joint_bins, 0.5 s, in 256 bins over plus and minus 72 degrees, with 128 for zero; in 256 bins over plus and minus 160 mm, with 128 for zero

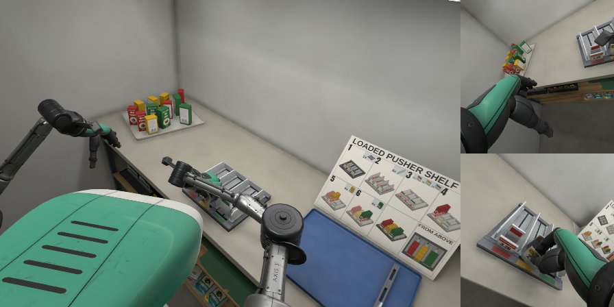R joints 105 4 -94 81 52 -95 102, 582 63 65, 9 -2 -100, 89 -44 9, 0, tips 18 43 122, 19 57 127, 5 52 125, -11 43 56, -22 42 51. L joints 57 74 -9 113 75 -97 24, 480 377 228, 0 0 -100, -100 0 0, 96, tips 15 12 123, 21 -106 124, 4 -106 125, -13 -107 122, -28 -104 102. Torso joints 189. Base. Camera -56 -194 772, 77 22 -60, 32 -95 6

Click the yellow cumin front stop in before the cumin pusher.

130 126 129 127 129 125 126 0 125 119 135 129 133 131 128 132 131 128 128 128 128 128 128 128 128 128 128 128 128 128 255 128 128 128 128 128 128 128 128 128 128 128 128 128 128 128 128 128 128 128
